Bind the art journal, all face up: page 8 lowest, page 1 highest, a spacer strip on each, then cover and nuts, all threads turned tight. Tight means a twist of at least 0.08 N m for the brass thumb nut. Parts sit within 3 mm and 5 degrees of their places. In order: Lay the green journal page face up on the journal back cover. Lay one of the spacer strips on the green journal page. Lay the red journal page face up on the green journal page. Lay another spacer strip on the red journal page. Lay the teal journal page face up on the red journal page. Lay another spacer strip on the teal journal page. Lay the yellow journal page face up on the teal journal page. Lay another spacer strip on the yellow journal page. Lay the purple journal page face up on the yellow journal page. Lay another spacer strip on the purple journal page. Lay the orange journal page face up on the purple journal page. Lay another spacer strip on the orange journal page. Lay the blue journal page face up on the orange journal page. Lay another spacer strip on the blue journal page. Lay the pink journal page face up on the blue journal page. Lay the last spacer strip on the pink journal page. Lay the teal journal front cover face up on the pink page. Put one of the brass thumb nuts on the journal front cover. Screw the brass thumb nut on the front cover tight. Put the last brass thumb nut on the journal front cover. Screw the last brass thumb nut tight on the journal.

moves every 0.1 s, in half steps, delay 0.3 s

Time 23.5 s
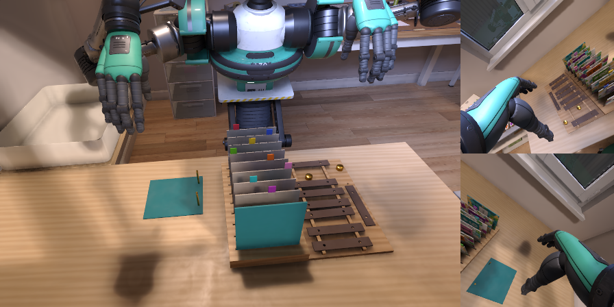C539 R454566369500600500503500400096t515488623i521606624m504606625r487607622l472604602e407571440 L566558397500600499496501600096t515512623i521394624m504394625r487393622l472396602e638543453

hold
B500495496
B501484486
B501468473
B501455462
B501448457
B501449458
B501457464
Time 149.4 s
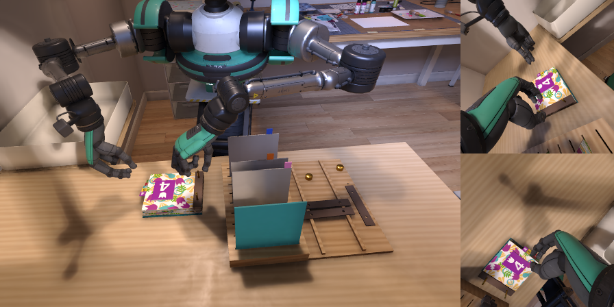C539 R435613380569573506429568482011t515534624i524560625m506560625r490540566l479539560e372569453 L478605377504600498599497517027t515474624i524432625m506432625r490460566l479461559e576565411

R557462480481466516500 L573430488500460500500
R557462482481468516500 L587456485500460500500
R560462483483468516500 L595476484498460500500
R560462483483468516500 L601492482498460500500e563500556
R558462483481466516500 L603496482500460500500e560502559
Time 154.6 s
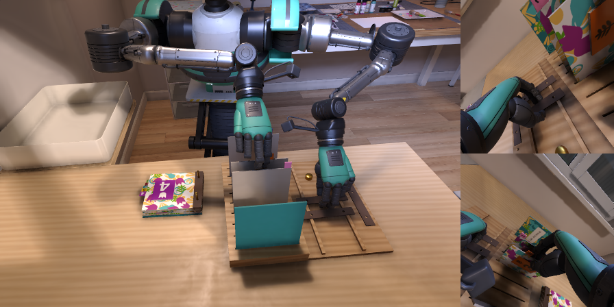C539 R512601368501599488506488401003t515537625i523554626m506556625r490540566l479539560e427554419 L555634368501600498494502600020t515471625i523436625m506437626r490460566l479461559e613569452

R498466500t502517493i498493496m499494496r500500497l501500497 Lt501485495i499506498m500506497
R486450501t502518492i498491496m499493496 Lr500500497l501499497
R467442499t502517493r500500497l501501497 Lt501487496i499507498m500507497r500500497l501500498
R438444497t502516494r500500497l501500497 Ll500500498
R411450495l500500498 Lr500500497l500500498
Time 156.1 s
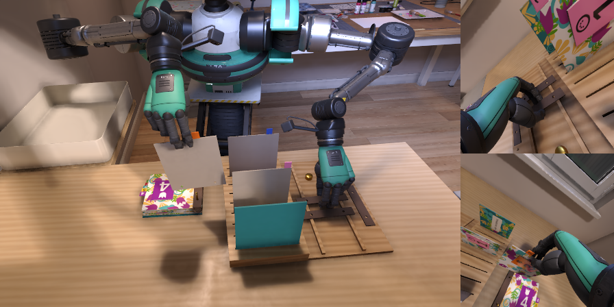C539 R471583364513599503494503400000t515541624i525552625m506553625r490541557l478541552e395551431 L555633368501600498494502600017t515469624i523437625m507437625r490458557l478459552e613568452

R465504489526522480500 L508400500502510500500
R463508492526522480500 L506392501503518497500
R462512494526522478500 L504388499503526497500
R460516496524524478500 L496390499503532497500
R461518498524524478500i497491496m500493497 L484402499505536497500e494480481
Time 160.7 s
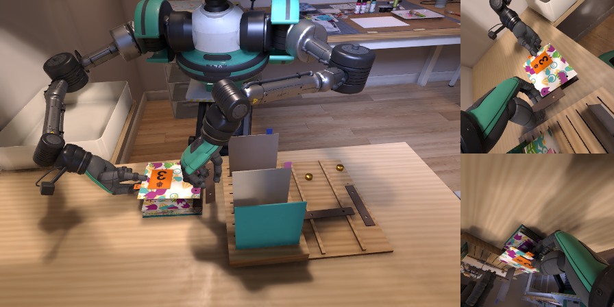C539 R438624379600504504495600508000t515541624i524552625m506553625r490543556l478541551e372583457 L484612366522597500597478503017t515469624i523437625m507437625r490458556l478458551e567566407

R500508500
R500506500
R502506500
R502504500500500502500
hold
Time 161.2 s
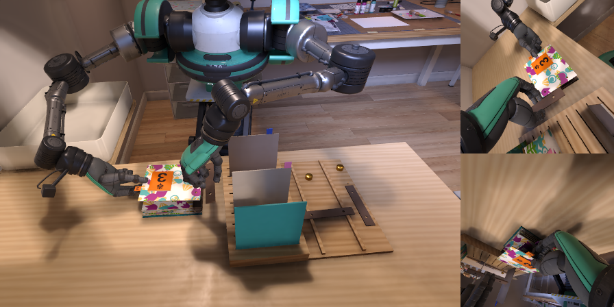C539 R438627379600504504495600508000t515541624i524552625m506553625r490543556l478541551e373583456 L484612366522597500597478503017t515469624i523437625m507437625r490458556l478458551e567566407

R500500500500500502500
hold
R498500502500500502500
hold
R501500504500500502500
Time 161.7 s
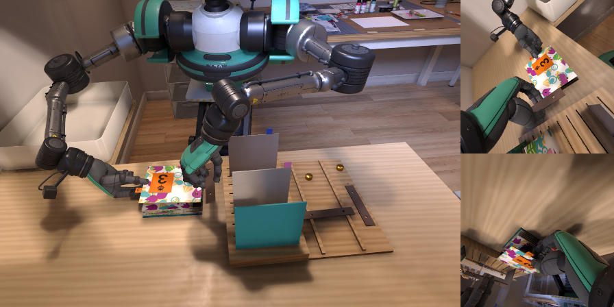C539 R438627378600506504494599509000t515541624i524552625m506553625r490543556l478541551e373583456 L484612366522597500597478503017t515469624i523437625m507437625r490458556l478458551e567566407

R502498502499500504500
R502498500500500508500
R502496500501500512500
R502494500499500516500
R500494500499500523500
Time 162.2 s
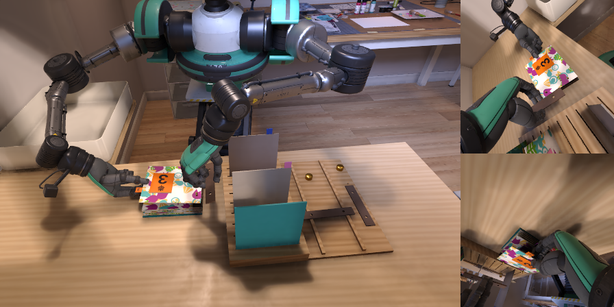C539 R438628379599509504490599509000t515541624i524552625m506553625r490543556l478541551e373583456 L484612366523597500597478503017t515469624i523437625m507437625r490458556l478458551e567566407

R500496500500500527500
R498498500500498529500
R498498500498498527500
R500498500497500517500
hold
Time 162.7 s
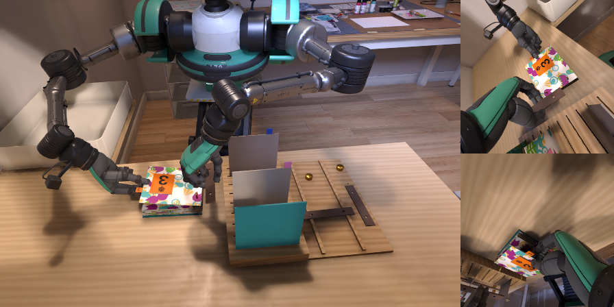C539 R438628379596528505471595509000t515541624i524552625m506553625r490543556l478541551e373579455 L484612366522597500597478503017t515469624i523437625m507437625r490458556l478458551e567566407

hold
hold
R500498500501500512500t501509497i499495498m500496498
R502498502499500525500t501500500i500499500m500499500
R504496501498500531500t500499500i500501500m500501500
R506498501498500529500t500498500i500502500m500501500 L498498502
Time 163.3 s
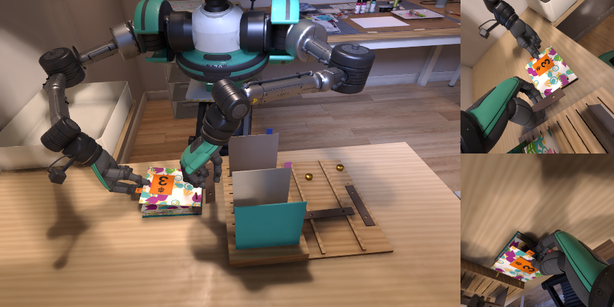C539 R438628379593536505464593508000t515541624i524552625m506554625r490543556l478541551e373577454 L484612366522597500597478503017t515469624i523437625m507437625r490458556l478458551e567566407

R504498501499500525500i500502499m500502499 L492500512501502506500
R502498502500500518500t500498500i500503500m500503500 L482504522501502512500e513504503
R496498501500500510500t500495500i500505500m500505500r500500503l500500502 L471508537500504520500
R488498501m500503500r500499504l500499503 L461508549501504524500
R473494500t500497500i499503500r500498507l501498506 L460510552502506526500
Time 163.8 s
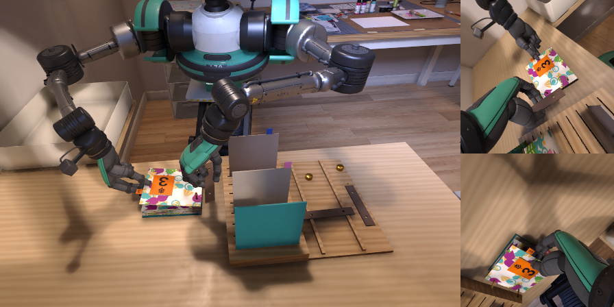C539 R438628379582557504443582507003t515538624i524555625m507556625r490543556l478541551e375574450 L482612367520598500598480502017t515469624i523437625m507437625r490458556l478458551e568567408

R464488502498500500500l500499504 L463512547502504526500
R459474509495500507500r500500504e484478522 L476516530
R460458515490498512500r500500502l500500502 L491520514500502508500
R471452518489498515500r500500502 L499516504
R481458518490498512500
